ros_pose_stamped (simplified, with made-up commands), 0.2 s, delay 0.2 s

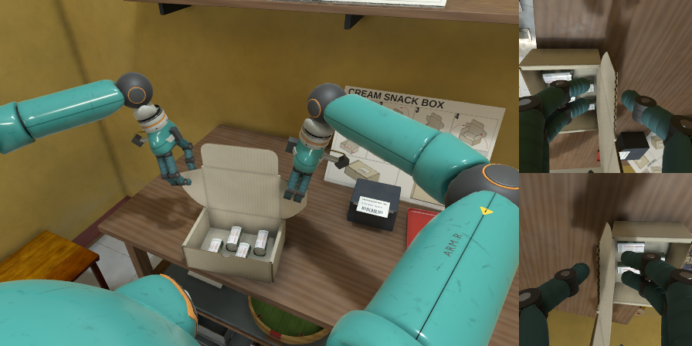R 560 -132 189, 14 25 -96, -99 0 -15, 32, tips 0 -25 145, 12 23 146, -12 24 146. L 558 135 189, 14 -26 -96, 99 0 14, 32, tips 0 25 145, 12 -24 146, -12 -24 146. Base. Camera -38 -223 676, 77 22 -59, 25 -97 -4
right_pose: {position: {x: 0.5599, y: -0.1316, z: 0.1892}, orientation: {x: -0.708, y: 0.691, z: 0.039, w: 0.141}}
right_gripper: {position: 0.0318}
right_thumb: {thumb_x: 0.0000, thumb_y: -0.0252, thumb_z: 0.1452}
right_index: {index_x: 0.0115, index_y: 0.0235, index_z: 0.1463}
right_middle: {middle_x: -0.0115, middle_y: 0.0240, middle_z: 0.1465}
left_pose: {position: {x: 0.5579, y: 0.1354, z: 0.1892}, orientation: {x: 0.706, y: 0.692, z: -0.042, w: 0.143}}
left_gripper: {position: 0.0319}
left_thumb: {thumb_x: 0.0000, thumb_y: 0.0251, thumb_z: 0.1451}
left_index: {index_x: 0.0115, index_y: -0.0237, index_z: 0.1464}
left_middle: {middle_x: -0.0115, middle_y: -0.0241, middle_z: 0.1462}
base: {forward: 0.0000, left: 0.0000, turn_left: 0.000}

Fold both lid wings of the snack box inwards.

right_pose: {position: {x: 0.5615, y: -0.1285, z: 0.1764}, orientation: {x: -0.706, y: 0.692, z: 0.040, w: 0.143}}
right_gripper: {position: 0.0323}
right_thumb: {thumb_x: 0.0000, thumb_y: -0.0253, thumb_z: 0.1452}
right_index: {index_x: 0.0115, index_y: 0.0236, index_z: 0.1464}
right_middle: {middle_x: -0.0115, middle_y: 0.0237, middle_z: 0.1464}
left_pose: {position: {x: 0.5604, y: 0.1321, z: 0.1779}, orientation: {x: 0.706, y: 0.692, z: -0.041, w: 0.143}}
left_gripper: {position: 0.0324}
left_thumb: {thumb_x: 0.0000, thumb_y: 0.0253, thumb_z: 0.1452}
left_index: {index_x: 0.0115, index_y: -0.0240, index_z: 0.1464}
left_middle: {middle_x: -0.0115, middle_y: -0.0244, middle_z: 0.1462}
base: {forward: 0.0001, left: -0.0001, turn_left: 0.000}
